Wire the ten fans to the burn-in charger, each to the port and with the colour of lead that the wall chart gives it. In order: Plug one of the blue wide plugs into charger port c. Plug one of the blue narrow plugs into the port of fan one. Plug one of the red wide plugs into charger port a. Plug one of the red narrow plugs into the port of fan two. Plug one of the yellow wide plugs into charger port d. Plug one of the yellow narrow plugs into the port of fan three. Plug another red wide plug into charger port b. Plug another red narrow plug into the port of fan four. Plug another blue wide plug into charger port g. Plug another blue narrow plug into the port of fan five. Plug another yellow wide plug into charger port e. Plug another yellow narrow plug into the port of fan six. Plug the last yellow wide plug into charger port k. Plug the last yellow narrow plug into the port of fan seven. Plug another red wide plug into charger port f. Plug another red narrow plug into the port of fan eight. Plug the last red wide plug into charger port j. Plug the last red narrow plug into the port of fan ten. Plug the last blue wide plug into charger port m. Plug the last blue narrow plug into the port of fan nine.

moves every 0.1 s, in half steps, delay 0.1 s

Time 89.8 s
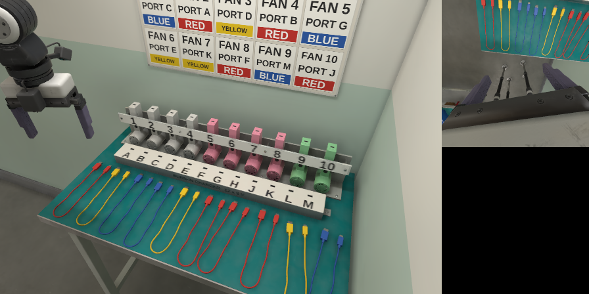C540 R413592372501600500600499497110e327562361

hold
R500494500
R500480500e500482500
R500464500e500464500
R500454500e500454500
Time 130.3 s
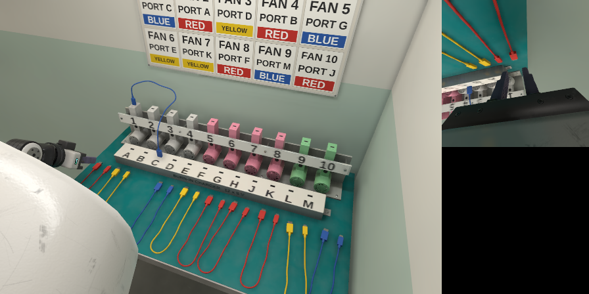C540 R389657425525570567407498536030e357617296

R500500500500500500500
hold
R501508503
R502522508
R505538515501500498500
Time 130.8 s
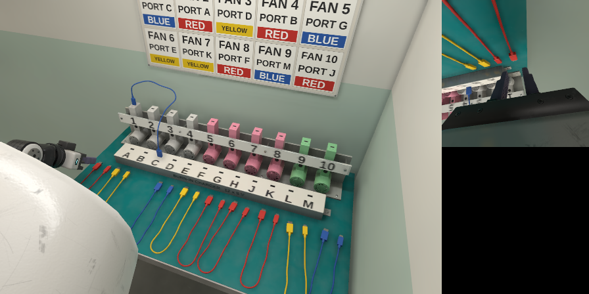C540 R389659425525570567407498536030e357618297

R506552520
R506548518501498498500
R504534512
R501516505
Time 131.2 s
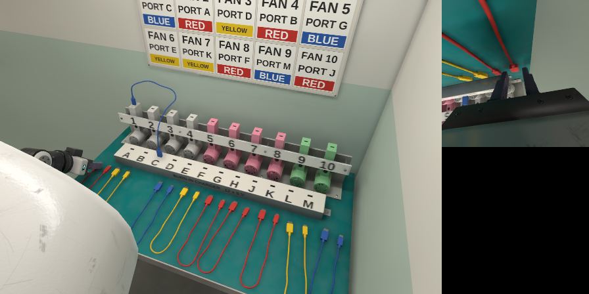C540 R390668429525569568406499535030e359623300

hold
R500500500
R500500500500500500470
hold
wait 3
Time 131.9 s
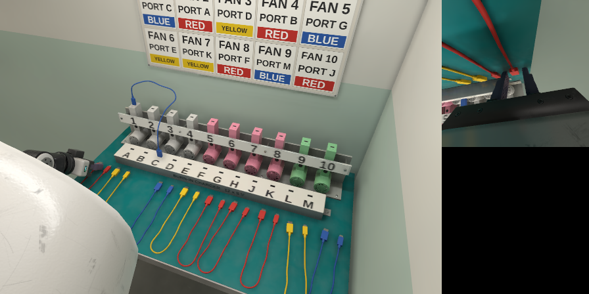C540 R390668429525569568406499535027e359623300

hold
hold
hold
R500482500501504503500
R501464498504510509500
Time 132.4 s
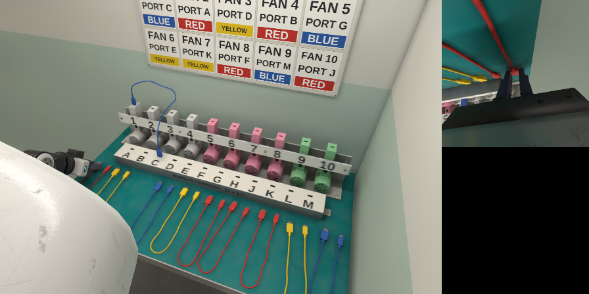C540 R390668429525569568406499535016e359623300

R505446499510524525500
R509438496515540540500
R519440493521558557500
R524452491525570567500
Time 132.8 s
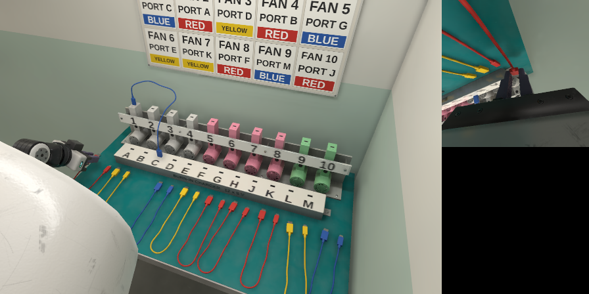C540 R392656428525569568423471557016e356613300

R527462491528576573500
R527464491528578573500
R529472492527578575500
R532482494527578575500
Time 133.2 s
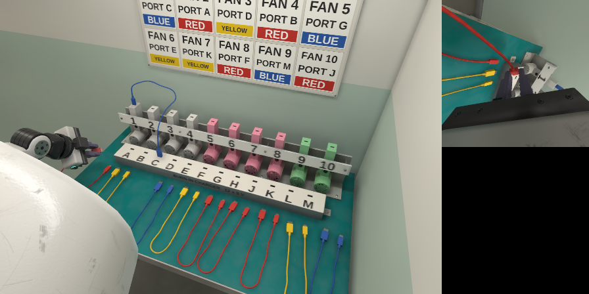C540 R397649426525569568486433573016e353601301

R534492498528578573500
R534500498528578573500
R536504499528578573500
R533504499528578573500
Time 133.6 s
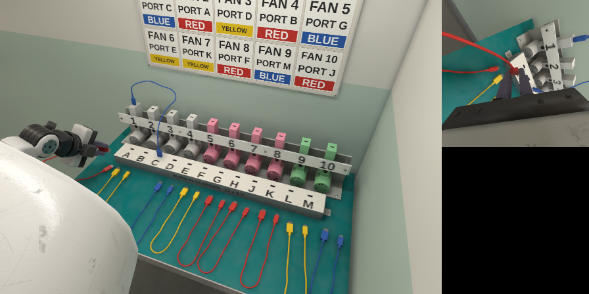C540 R405648426526569567557433547016e353592305

R534504502528578573500
R535506505528576573500e513438541
R537508520528576573500
R536510541527572568500
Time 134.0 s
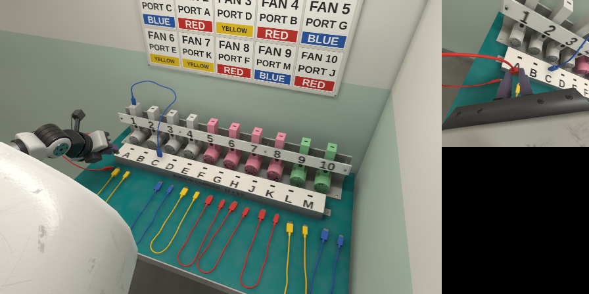C540 R412649427526570567595471494016e356580313

R533516558520556552500
R526520561513536536500
R518518546507518519500
R511512528
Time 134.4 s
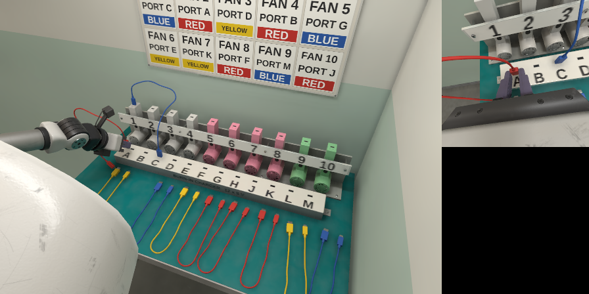C540 R418653438526570566593500464016e361575327

R503506511
R501502503
hold
hold
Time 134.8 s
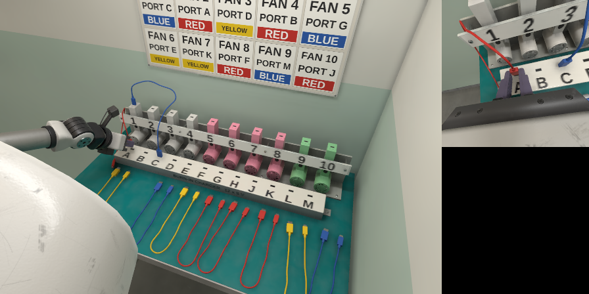C540 R418653440526570566593500463016e362576328

R500500500
hold
hold
R499504502499500502500
R501508503498500503500
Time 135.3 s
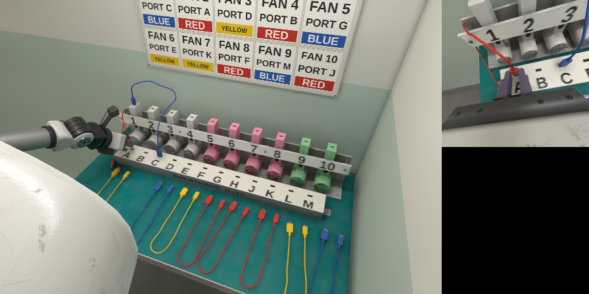C540 R418654440526570566593500464016e362576329

R501510503498500503500
R501512503
R498512503499500502500
R498512503
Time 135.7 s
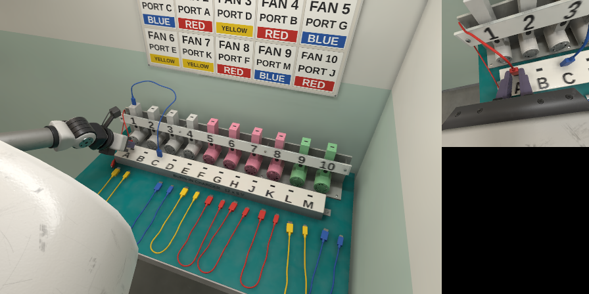C540 R418656440525571566593501464016e363577330

R498510503
R498512503
R501516503
R503518502
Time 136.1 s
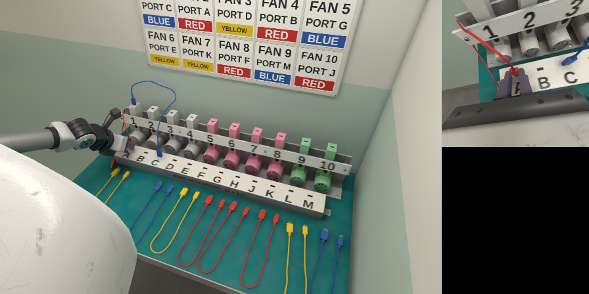C540 R418656440525571566593502463016e363578330

hold
R502514504
R501518505
R501522505
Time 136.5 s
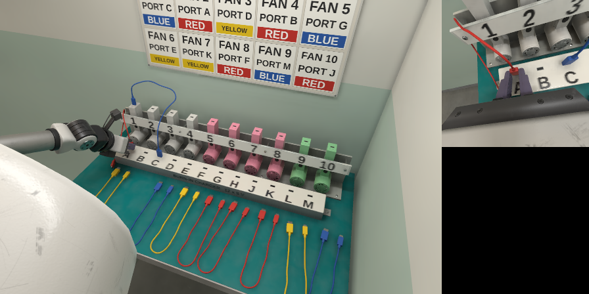C540 R418657440525571566593502463016e363579330

R501524505
R503520507
hold
R501518505
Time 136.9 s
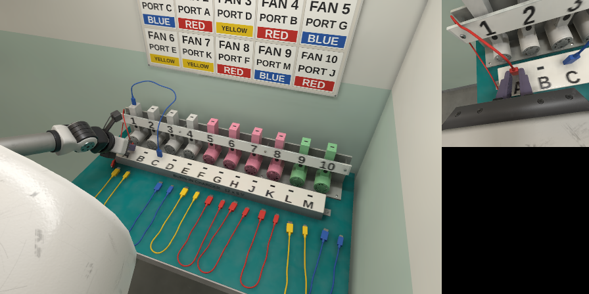C540 R418658440525571566593502463016e362580330

R501510503
R500500500
hold
hold
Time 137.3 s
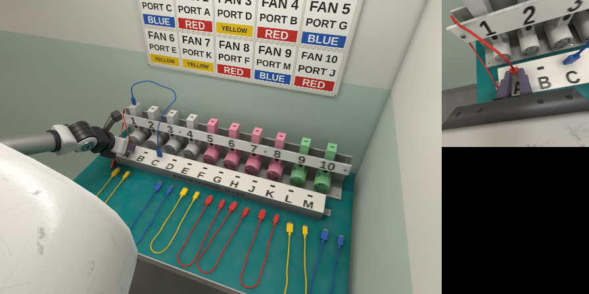C540 R418658441525571565593502463016e363579330

R500498500500500500514
hold
hold
hold
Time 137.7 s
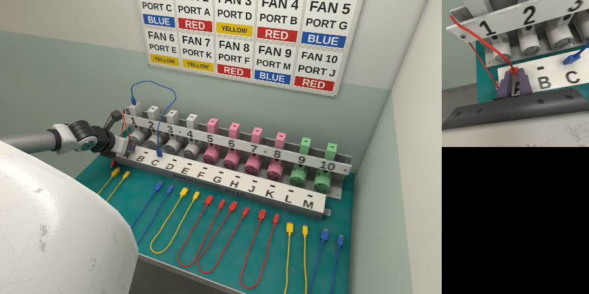C540 R418658441524572565593502463016e363579331

R500500500
hold
hold
hold
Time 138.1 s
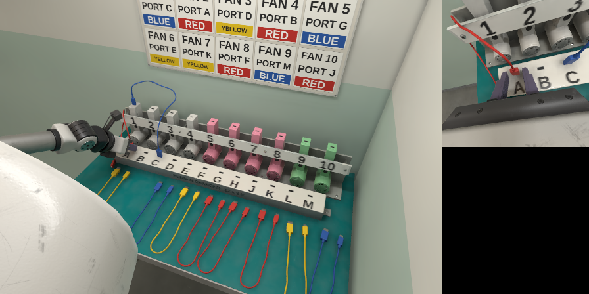C540 R418658441524572565593502463030e363579331

R498492492
R494482482498500499500
R484470472492498498500
R476466467480492497500e501444479
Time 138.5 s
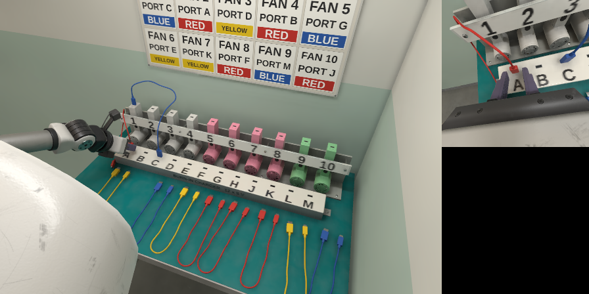C540 R417655437525573564593500464030e362574328

R468476471460484497500e505468496
R465490481440476494497e517488527
R462502489422466494500
R460504492411460500500
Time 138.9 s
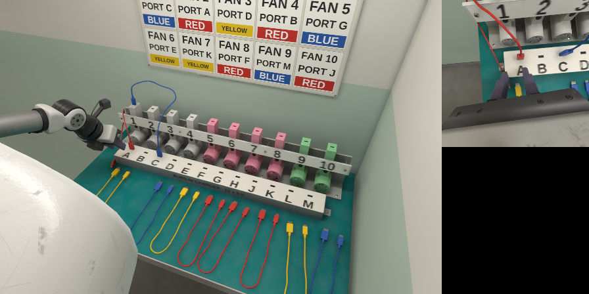C540 R409652433519591537598487483030e365569332

R461502495409456507500
R461500495414456513500
R470498496434464516500
R479500496456476515500
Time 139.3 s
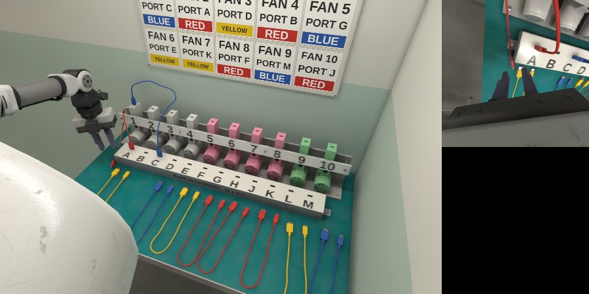C540 R402652432510599486598493518027e381572353

R488500497475486510500
hold
R498500499496498502497
hold
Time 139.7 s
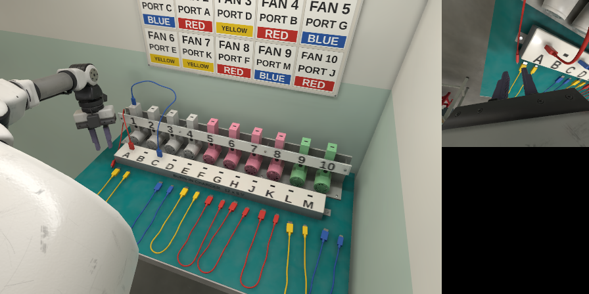C540 R400652432507597476597499525027e387574358

hold
hold
hold
R501510498508506498500
R505524496516512496493
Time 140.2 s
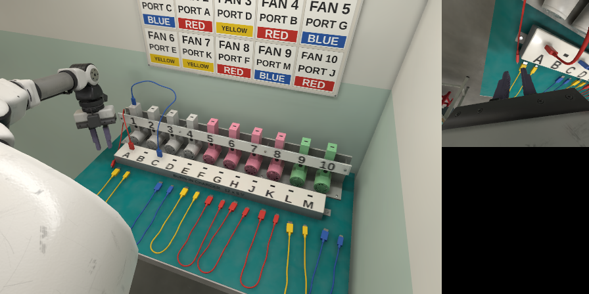C540 R400652432506597476597500524024e386574358

R505542491528522496500
R509554489534528498500
R511554490532526498500
R511546493523518497500
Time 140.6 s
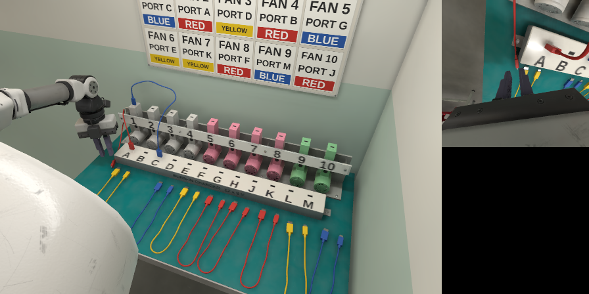C540 R402661430506600494600495508017e377574349

R507538497
R503532499
R499522502502500501500
R500514500
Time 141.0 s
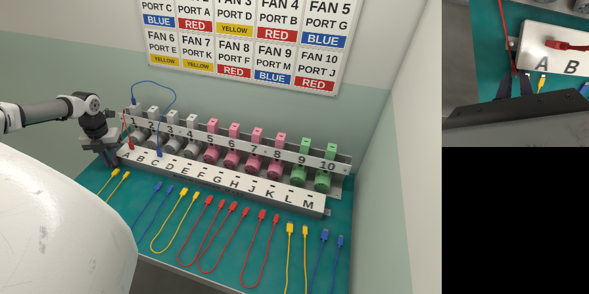C540 R403668429507600501600493502017e375577348

hold
R500502500500500500483
hold
hold
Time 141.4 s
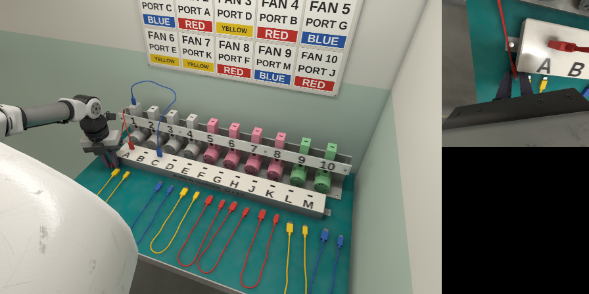C540 R403669429506600501600494502017e375577348

hold
hold
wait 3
R498490496500496500500
R500480493500488500500
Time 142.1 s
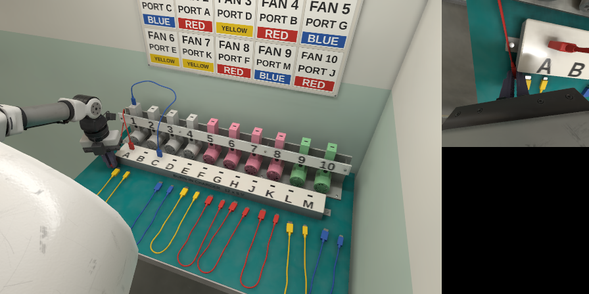C540 R403669429506600501600494502007e375576348

R509470485499472502500
R526470476498458503500e505452491
R546478467498440503500e510446495
R562490463498428503500e517454503
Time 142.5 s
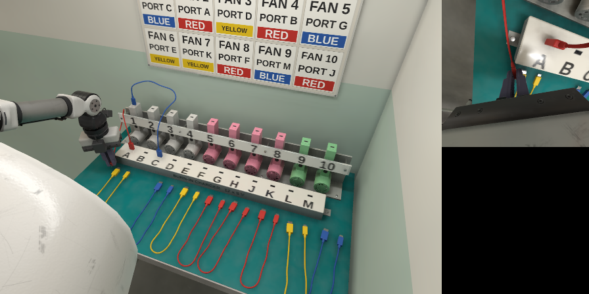C540 R405664427505600502598495519007e375571346

R574498459496422502500e513476506
R576502460498422503500e512486507
R573508461499424502500e508502510
R570514463499432502500e512498512
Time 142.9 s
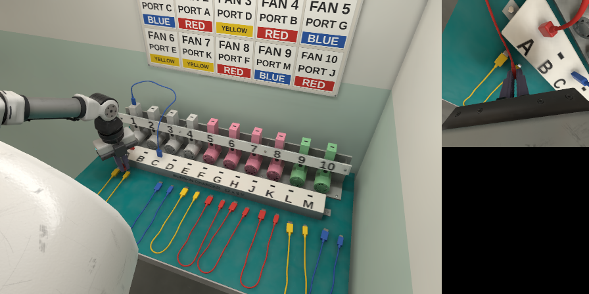C540 R421664418501600503571497570007e378564348

R557522469499450502500e514502516
R540526477499468502500
R520524486500482500500
R508516495
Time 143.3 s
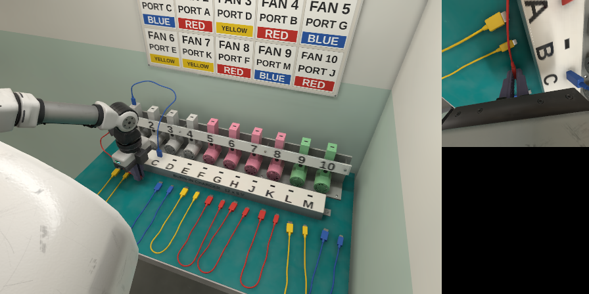C540 R431668412499600502545498589007e381565351

hold
R500502500500500500510
R500502500500500500508
hold
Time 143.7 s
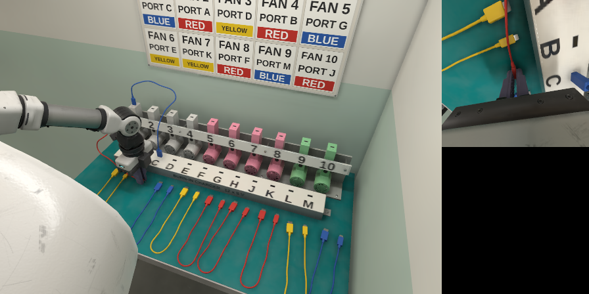C540 R432669412499600503544498590007e381565351

R500500500
R500500500498500499500
R500498500495500490500
R499500502489500477500
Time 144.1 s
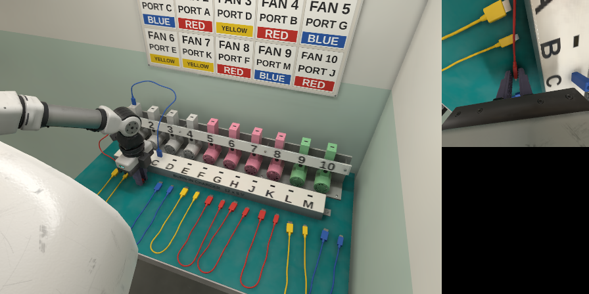C540 R432670412500600502544498590015e380566350

R497498501477502453500
R496496502467502431500
R495492504462502420500
R495490504462502420500
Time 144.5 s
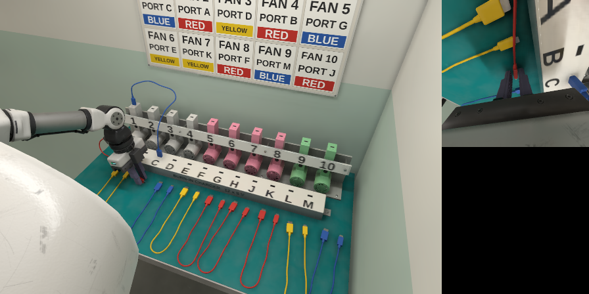C540 R431669412535592485544498590015e372586345

R496490502470502437500
R497494501481500458500
R500496500491500480500
hold
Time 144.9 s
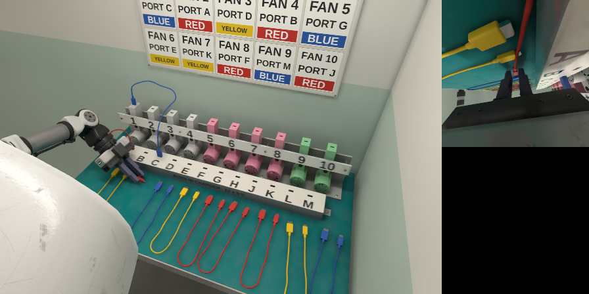C540 R430667412566568470544498590015e373601346

hold
R500500500500500500500
hold
R500500500504504498503
R500500500515514495500
R500502500521522492506
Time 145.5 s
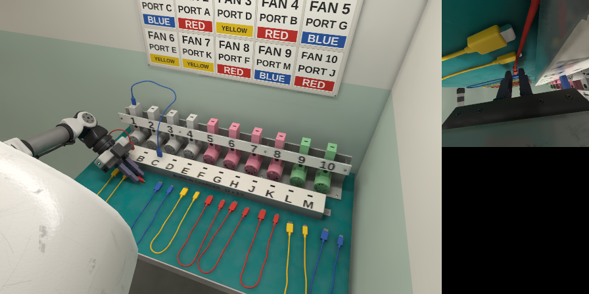C540 R430667412567567469545496589015e373602346

R502500501524524491500
R502502501519520493500
hold
hold
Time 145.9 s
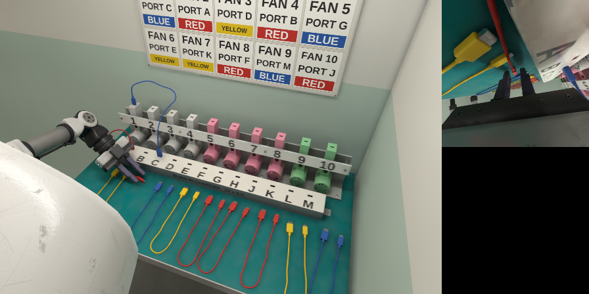C540 R430668412566568469557481580021e373604345

hold
R500500500500500500479
hold
hold
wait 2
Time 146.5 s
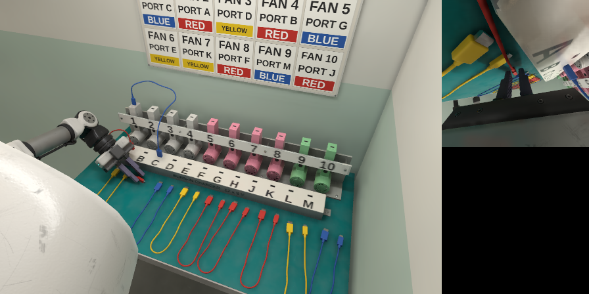C540 R430668412566568469558480579007e373604346

hold
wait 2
R500482500501498503500
R497462501503498507500
R495430504509494520500
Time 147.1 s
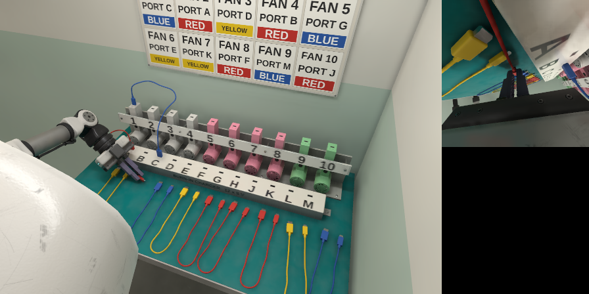C540 R430664413565570470557481580007e372601345

R492406505516490535500
R490388505524482557500e483340471
R488386509532478571500
R486386515536476579500e527326479
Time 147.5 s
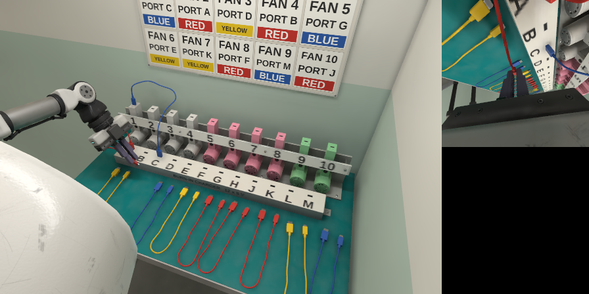C540 R428643414538592489554488584007e369572340

R491390527536476579500e540378496
R499404551533476576500e555436536
R510418579530478574500e574484578
R518432600526482572500e595512605
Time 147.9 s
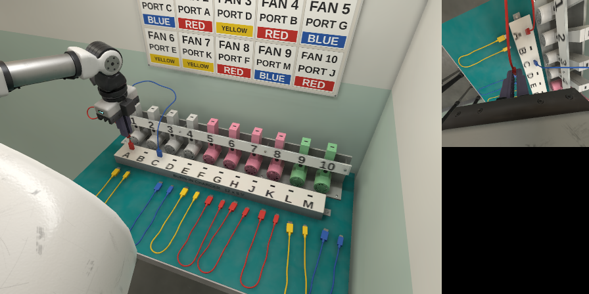C540 R428623423486598514545494589007e380556345

R526442610523484566500e617510607
R532462613519486556500e633504598
R536480614515490544500
R533508600509494531500
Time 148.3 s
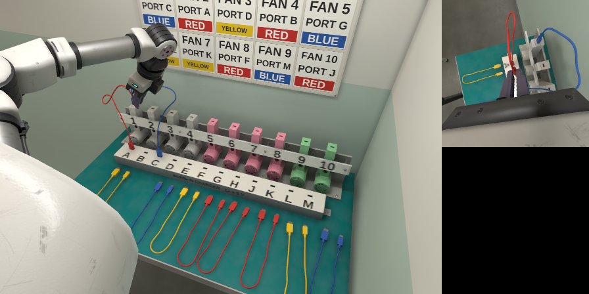C540 R434614446448582523537497593007e405558365

R527528582505498519500
R516546554
R509552531501500503500
R503548514
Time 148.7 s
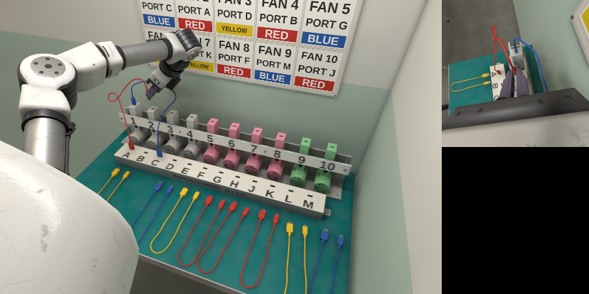C540 R438621458441577524536498593007e418565373

R502534508
R501516503
hold
hold
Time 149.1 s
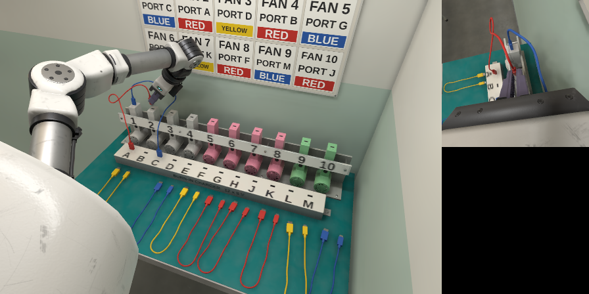C540 R439625459441577524536498593007e419567373

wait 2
R500506500499500502500
R499510502
R499512502497500501500
R499510502497500501500
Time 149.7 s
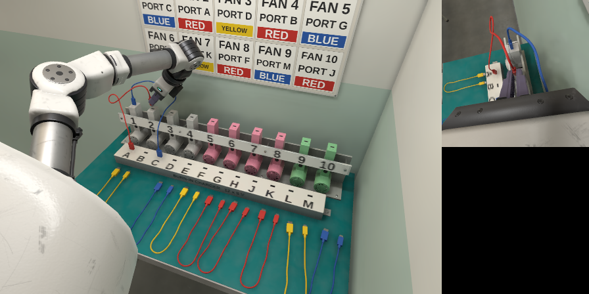C540 R438626459440576524536499593007e420568374

R502510501
R503510499
R503512499
R502514501
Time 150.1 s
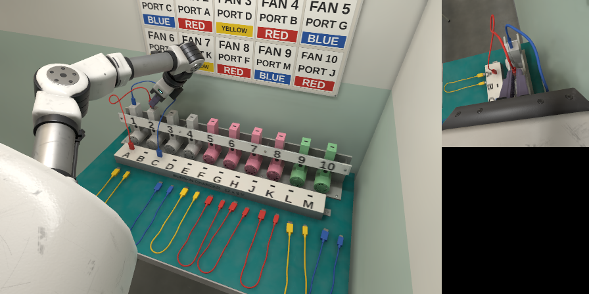C540 R438628459439576523536500593007e420569374

R499516502
R496516502
R496518502
hold
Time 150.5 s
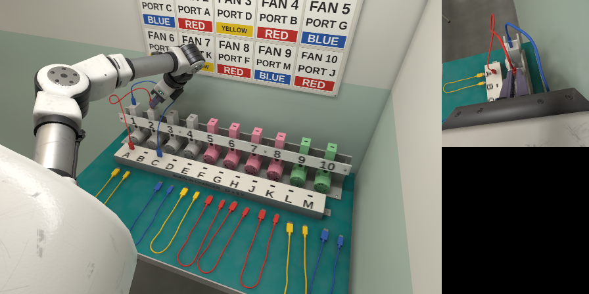C540 R439628459439576523536500593007e421569374

hold
R499512502
R503508499
hold
R502510501
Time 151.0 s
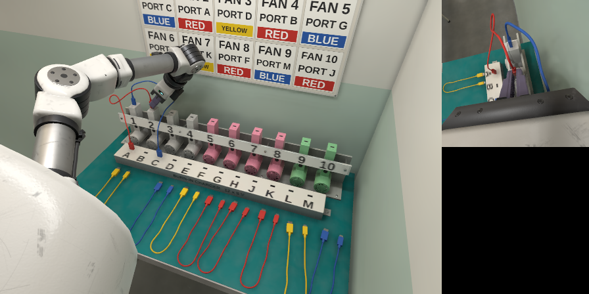C540 R439628459439576523536500593007e421569374

R496510502
R492510505
R492512505
R492514505
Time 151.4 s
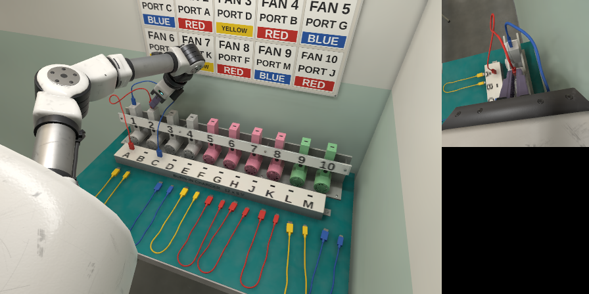C540 R439628459439576523536500593007e421569374

R495516504
R496520502
hold
hold
hold
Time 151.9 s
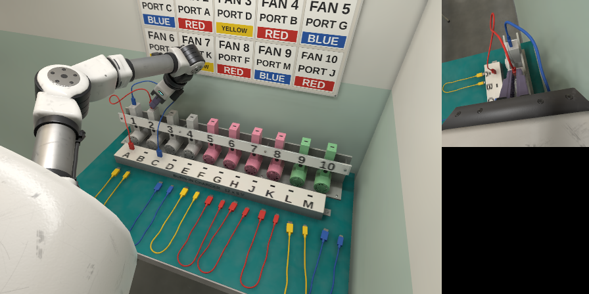C540 R439629459439576523536500593007e421570374

hold
R495516504
R495518504
R495520504
R493522503
hold
R495520504
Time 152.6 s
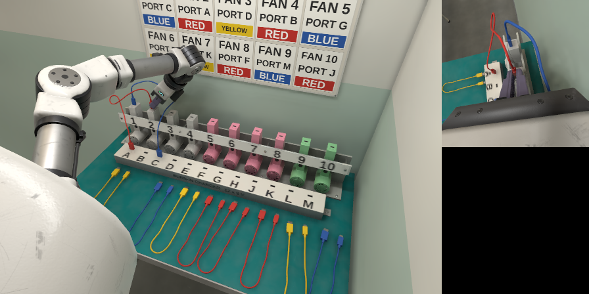C540 R439629459439576524536500593007e421570375

R496512502
R499504502
hold
R499502502
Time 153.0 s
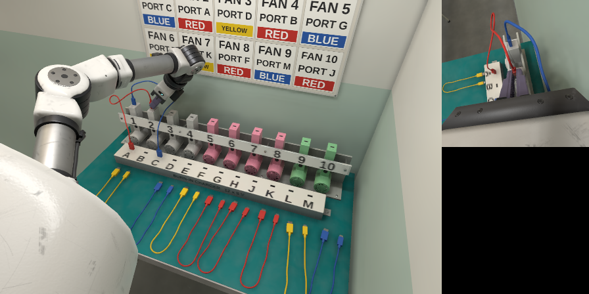C540 R439629459439576523536501593007e421569374

hold
hold
R499502502500500500514
hold
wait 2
